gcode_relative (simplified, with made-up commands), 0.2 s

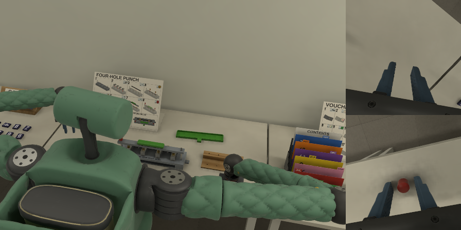R 494 -430 15, 0 0 -100, 0 100 0, 38. L 602 397 173, 0 0 -100, -34 94 0, 28. Base. Camera -670 -395 1296, 79 16 -59, 21 -98 2

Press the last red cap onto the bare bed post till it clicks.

T1 G91 G1 X-0.8 Y-0.4 Z-0.2 A0.0 B0.0 C0.0 S0.3
